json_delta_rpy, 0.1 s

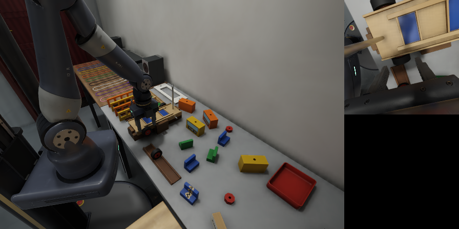R 307 150 91, -1 1 -100, 89 45 0, 62. Base. Camera 337 -426 594, 12 78 -62, 99 -16 -2

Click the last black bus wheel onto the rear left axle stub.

{"arm": {"position": {"x": 4.2, "y": -15.9, "z": 9.6}}}
